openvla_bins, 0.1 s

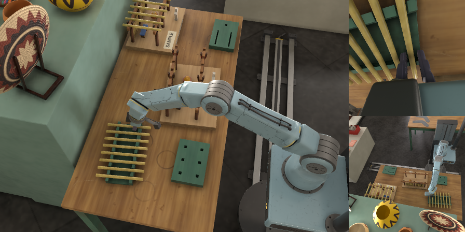R -172 49 1449, -20 50 84, 9 -85 53, 21. Base. Camera 1294, 0 -53 -85

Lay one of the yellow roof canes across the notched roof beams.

128 128 129 128 128 128 74 128 128 128
